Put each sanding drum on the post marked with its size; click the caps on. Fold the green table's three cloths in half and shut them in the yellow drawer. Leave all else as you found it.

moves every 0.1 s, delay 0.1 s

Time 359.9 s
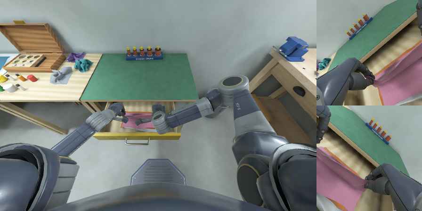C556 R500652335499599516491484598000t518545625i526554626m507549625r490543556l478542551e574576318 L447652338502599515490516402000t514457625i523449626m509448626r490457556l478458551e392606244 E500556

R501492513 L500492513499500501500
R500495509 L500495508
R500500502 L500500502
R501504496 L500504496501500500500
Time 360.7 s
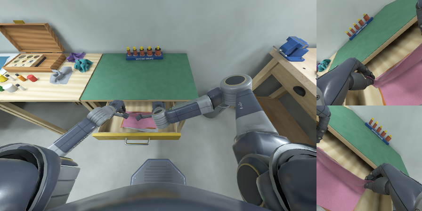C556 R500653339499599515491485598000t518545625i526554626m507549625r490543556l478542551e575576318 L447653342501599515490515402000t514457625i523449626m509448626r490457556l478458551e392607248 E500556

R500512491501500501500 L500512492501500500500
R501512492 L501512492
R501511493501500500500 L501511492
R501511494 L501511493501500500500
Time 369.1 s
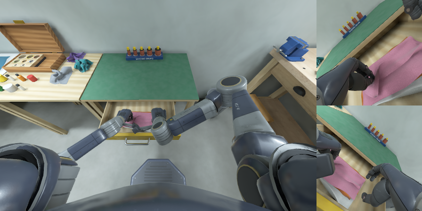C556 R500644323498598518491482598041t515519624i524574625m506575625r490540566l479539560e572577318 L457665334502599514490515402000t515452623i523446625m504455623r490459559l479459554e395611247 E500556

L510499491m502505497l500500498
L509499492t502485493r500499498l500499498
L506499494r500499498
L504500496
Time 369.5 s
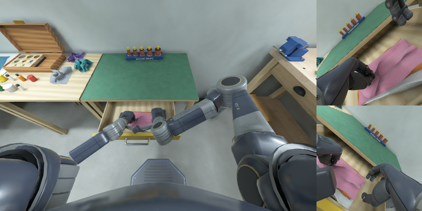C556 R500644323498598518491482598041t515519624i524574625m506575625r490540566l479539560e572577318 L461665330502599514490515402000t517448622i526446626m506459620r490458557l478458552e397612246 E500556

L503500497
hold
hold
hold
R503499499 L501497501
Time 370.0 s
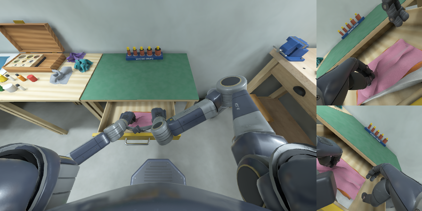C556 R500644323498598518491482598041t515519624i524574625m506575625r490540566l479539560e572577318 L462665329502599514490514402000t517448622i526446626m506459620r490457556l478458551e397613245 E500556

R506497499 L501493503
R511496500 L502490505
R515494501 L502488506
R519493502e520487497 L503489508
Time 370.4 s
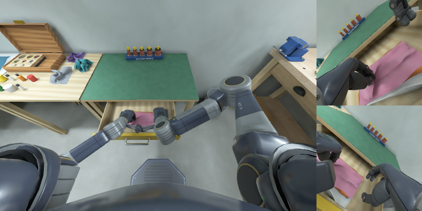C556 R503642323498598518491482598041t515519624i524574625m506575625r490540566l479539560e575576318 L462662331502599514490514402000t517448622i526446626m506459620r490457556l478458551e397613247 E500556

R522492503e523485495 L502492509
R524491503e527484493 L502496511
R526490503e529484490 L502499513t499498499i497506498m500495503r499499499l500500499
R527489503e531484487 L502501514t498503500i498503499m500493504r499499498l500499498
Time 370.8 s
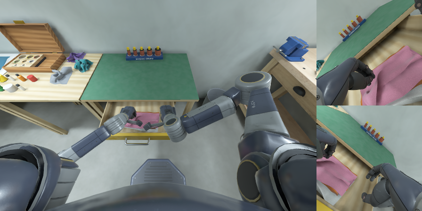C556 R513639324498598518491482598041t515519624i524574625m506575625r490540566l479539560e585571315 L463659336502599514490514402000t517448622i526446626m506459620r490457556l478458551e398614251 E500556

R528489503e532480485 L503501515t498507501i499501500m499492505r500500501l500501501
R528490503e531478483 L503501513t498505501r500501504l501502503
R527490503e530481481 L503501509i499503499r500502505l501502504
R525490503e525480480 L503503505t498504501i499503499l501501503
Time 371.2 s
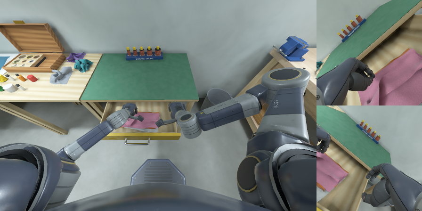C556 R525634326498598518491482598041t515519624i524574625m506575625r490540566l479539560e598562308 L464660342502599514490514401000t517450621i525445626m505458621r490458558l478459552e400616256 E500556

R523491503 L503506503
R519493502 L502507502
R516494502 L502507501t497504501i499502500
R511496501 L503508500
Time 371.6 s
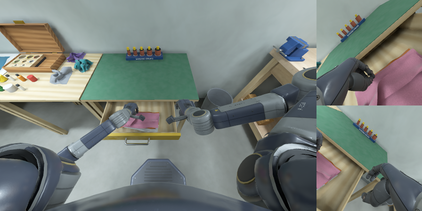C556 R534631328498598518491482598041t515519624i524574625m506575625r490540566l479539560e609554300 L465663344502599514490514402000t517450621i525445626m505458621r490459560l479460554e402617258 E500556

R507497500 L504506499
L504503497i500502499
R501499499 L504500495
L505499493t497505500
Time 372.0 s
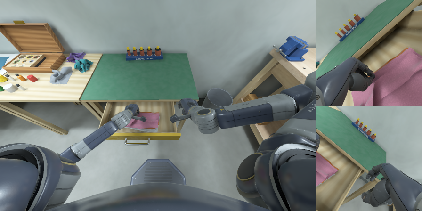C556 R537630328498598518491482598041t515519624i524574625m506575625r490540566l479539560e612552296 L467665344502599514490514402000t517450621i526445626m505458621r490459560l479460554e404618257 E500556

L506500490
L506500488i499501500m499493504
L506500487t497503502i499501500m500494504e499500497
L506500487t498495500i498506498m500498502r500500501
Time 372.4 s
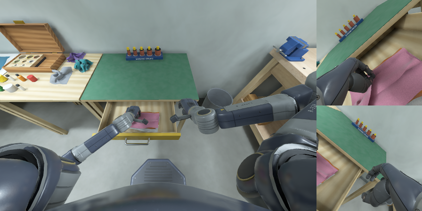C556 R537630328498598518491482598041t515519624i524574625m506575625r490540566l479539560e612552296 L469665339502599514490515402000t516452620i526445626m505458622r490459560l479460554e405619255 E500556

L506499488t500487496i497510496m499502499r500500499
L506499488t500484494i496512495m500504498r500499498l500499498
L506500488t501485493
L507500488t502487494m501503498r500499497l500499498
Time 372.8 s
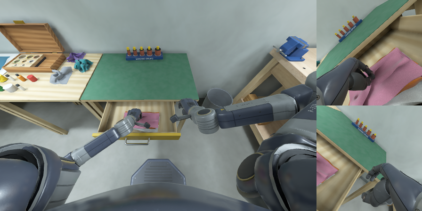C556 R537630328498598518491482598041t515519624i524574625m506575625r490540566l479539560e612552296 L472665334502599515490515402000t515447621i525447626m504458622r490458559l478459553e404619254 E500556

L507500488l500499498
L506499489t502487494i497511495r500499498
L505499490
L504500492
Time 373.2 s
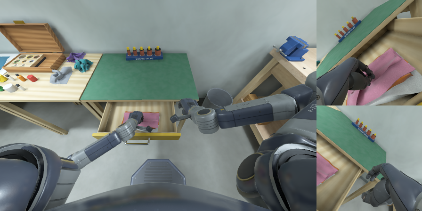C556 R537630328498598518491482598041t515519624i524574625m506575625r490540566l479539560e612552296 L475665330502599515490515402000t515446621i525447626m504458621r490457556l478458551e405620252 E500556

L503500494t502493496i497508496m501500499r500499499l500500499
Lt501502500i498503499m502496501r500499498l500499498
Lt499509503i499500501m502493504l500499499
Lt498509503i500500501m501493504r500501501l501501501
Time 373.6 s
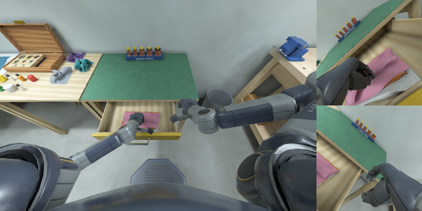C556 R537630328498598518491482598041t515519624i524574625m506575625r490540566l479539560e612552296 L476665328502599514490514402000t516445620i525447625m505458620r490456555l478458550e405620252 E500556

Lt498508502r500502503l501502503
Lr500502504l501502504
Lt497508501i500501500m500493504r500501503
R499499499 L499500499m500492505r500500502
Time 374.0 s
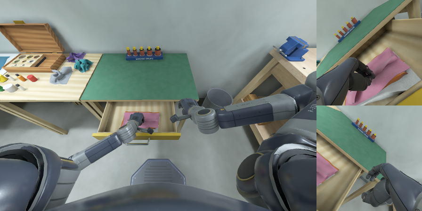C556 R537630328498598518491482598041t515519624i524574625m506575625r490540566l479539560e612552296 L476665328502599514490514402000t516447620i526446626m505459620r490458558l478460553e405620252 E500556

Lm499492505r500500502l501500501
hold
Lt496507502i500499501
hold
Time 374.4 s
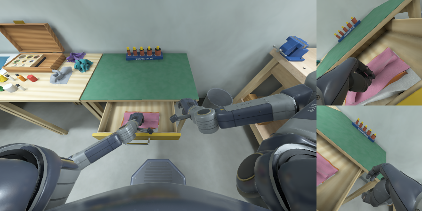C556 R537630328498598518491482598041t515519624i524574625m506575625r490540566l479539560e612552296 L476665328502599514490514402000t516448619i526447626m505460620r490458560l479460554e405620252 E500556

Lm499491506
L499498500
L499494500t496507502i501499500
L498488501
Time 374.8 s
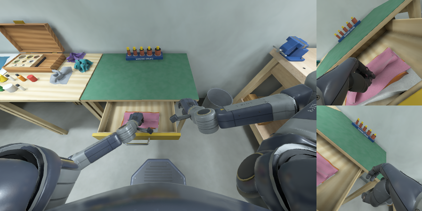C556 R537630328498598518491482598041t515519624i524574625m506575625r490540566l479539560e612552296 L475665328502599514490514402000t516449619i526447627m505460620r490458560l479460554e405620252 E500556

L497484502t496507501
L495484503
L495486504i501497500m498490506
L493491504
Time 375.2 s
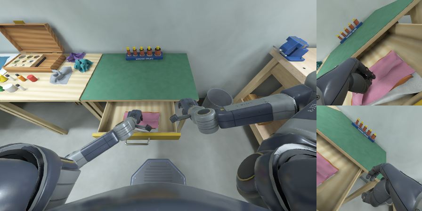C556 R537630328498598518491482598041t515519624i524574625m506575625r490540566l479539560e612552296 L474658329502599514490514402000t516450618i526448626m505461619r490458560l479460554e404619253 E500556

L490496505t495507502
L485498508
L481498510i501496501m498489507
L478499511t495507501i502496501
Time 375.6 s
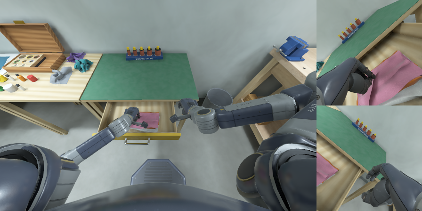C556 R537630328498598518491482598041t515519624i524574625m506575625r490540566l479539560e612552296 L468656333502599514490514402000t516450618i526448626m505461619r490458560l479460554e401617253 E500556

L475499511
L474499511
L474499512m498491505
L476499511
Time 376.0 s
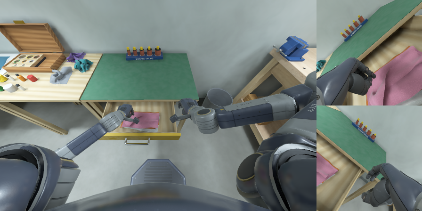C556 R537630328498598518491482598041t515519624i524574625m506575625r490540566l479539560e612552296 L458656338502599514490514402000t515452618i527446627m504454624r490458560l479460554e396611252 E500556

R500500500 L479499509i500499500
L484499507i499500500
L489499505i498500500
L493499502t496503502i499499500
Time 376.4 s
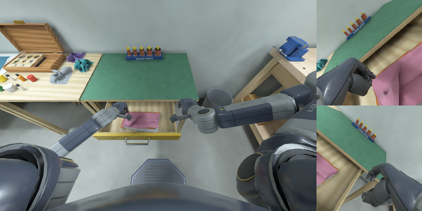C556 R537630328498598518491482598041t515519624i524574625m506575625r490540566l479539560e612552296 L449656342502599514490514402000t514454618i526448626m503452625r490458560l479460554e392606251 E500556

Lm500499501
Li500499500m500499500
Lt496512502i501499500m501498501r500501506l500501505
hold
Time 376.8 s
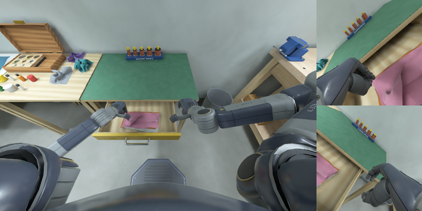C556 R537630328498598518491482598041t515519624i524574625m506575625r490540566l479539560e612552296 L448656343502599514490514402000t514454619i525449626m503452625r490458561l479460555e391605251 E500556

L501501499t496511502l500501504
L503504498t499506502i501497501
L506507496t501503502i500497501m501499500
L508511494t502501502
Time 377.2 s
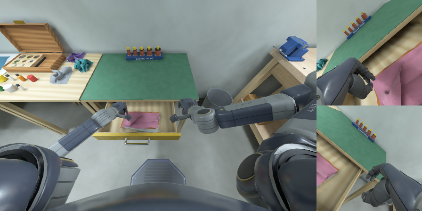C556 R537630328498598518491482598041t515519624i524574625m506575625r490540566l479539560e612552296 L449657342502599514490514402002t510467622i524451625m504450626r490459566l479461559e391606251 E500556

L509513492t503500500i499501500m501502498r500500499
L509512492t503491497i498505498m500506496r500500497l500499498
L508510494t504482494i497509496m500510494l501500497
L506509495t503483494i498508496r500500497l501500497
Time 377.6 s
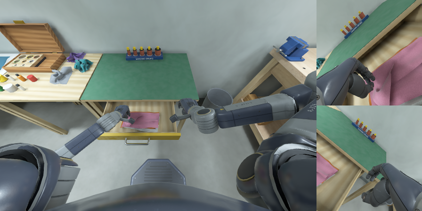C556 R537630328498598518491482598041t515519624i524574625m506575625r490540566l479539560e612552296 L453663339502599514490514402000t513464621i523454624m505453624r490459564l479461558e395610249 E500556

L505508495t502490497i499504498m500505498r500500497l501499497
L505506495t501500500i500500499m501500500r500500497l501500498
L505503495t500507502i501497501m501497501r500500497l500500498
L506501495r500500497l500500498
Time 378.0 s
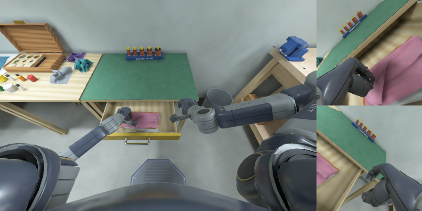C556 R537630328498598518491482598041t515519624i524574625m506575625r490540566l479539560e612552296 L455666338502599514490514402000t514461621i523453624m505454624r490459561l479460555e397613247 E500556

L507500495t500504501r499499498
L508500494t501494498i498507498m500504498r499499500l500499500
L508499494t502484495i496511496m500508496r500499500l500499500
L509499494t502483494i496511495m500509495r500499499l500499499
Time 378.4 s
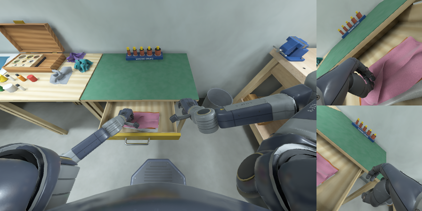C556 R537630328498598518491482598041t515519624i524574625m506575625r490540566l479539560e612552296 L458666336502599514490514402000t514463622i523454624m505454623r490459559l479460554e398614246 E500556

L508500495r500499498l500499498
L508500495t503486495r500499498
L509499495t503486495r500499498
L510499495t503485495m500507496l500500499
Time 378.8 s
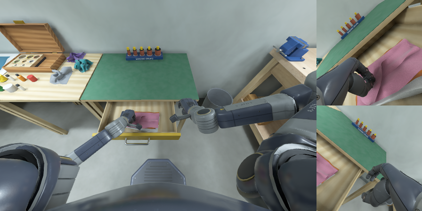C556 R537630328498598518491482598041t515519624i524574625m506575625r490540566l479539560e612552296 L462666334502599514490515402000t514461621i523456624m505455623r490458557l478458552e400616246 E500556

L510500496
L510500496
L511500495m502506497
L511499496
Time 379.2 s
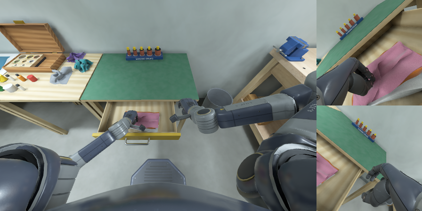C556 R537630328498598518491482598041t515519624i524574625m506575625r490540566l479539560e612552296 L466666332502599514490514402000t514459621i524455624m503456622r490457556l478459551e403618246 E500556

L511499497
L510500497
L510500497
L510499497
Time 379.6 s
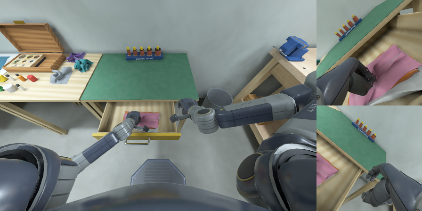C556 R537630328498598518491482598041t515519624i524574625m506575625r490540566l479539560e612552296 L471666331502599514490514402000t514459621i524455624m503456623r490457556l478459551e406620247 E500556

L510499498
L511500498
L510500498
L509500498
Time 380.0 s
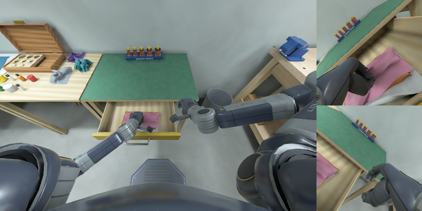C556 R537630328498598518491482598041t515519624i524574625m506575625r490540566l479539560e612552296 L476666330502599514490514402000t514459621i524455624m503456623r490457556l478459551e409623248 E500556

L508500499
L505499499
L503499499
hold
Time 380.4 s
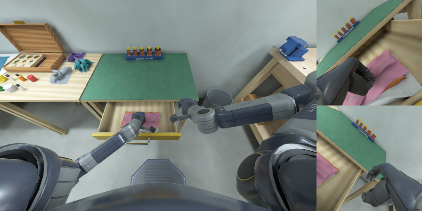C556 R537630328498598518491482598041t515519624i524574625m506575625r490540566l479539560e612552296 L478666330502599514490514402000t514459621i524455624m503456623r490457556l478459551e412625249 E500556

hold
hold
L499496499t503490496i497506497m502504497
L499490499t502502500i500493501m502492501r500500503l501502502
L499485500t501516503i501477502m502475503r500503505l501502506
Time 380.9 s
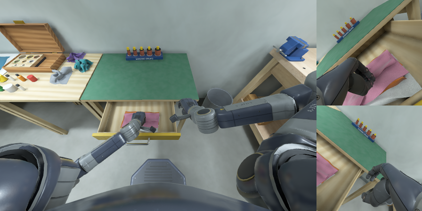C556 R537630328498598518491482598041t515519624i524574625m506575625r490540566l479539560e612552296 L479666330502599514490514402000t515459622i523454624m504456623r490457556l478459551e412625249 E500556

L499481500t499522502i501474501m500473502r500502505l500501505
L498481499t499519502m500479501l500501503
L497484499t500509501i499490500r500500502l500500502
L493487500r500500502
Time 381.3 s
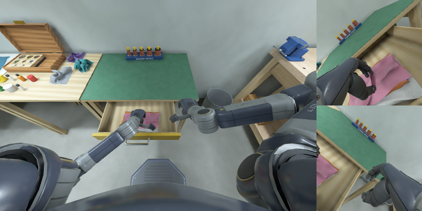C556 R537630328498598518491482598041t515519624i524574625m506575625r490540566l479539560e612552296 L478658330502599514490514402034t515478624i524429626m506429625r490459562l478461556e412625249 E500556

L488489501r500500502l501500502
L481491502r500500502
L475492502r500500502l500500502
L469493503r500500502l500500501
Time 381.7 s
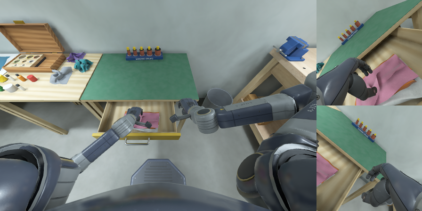C556 R537630328498598518491482598041t515519624i524574625m506575625r490540566l479539560e612552296 L473653331502599514490514402040t515481625i523426626m506426625r490460564l479461558e409623249 E500556

L466493503
L465493503
L466494503
L469495503
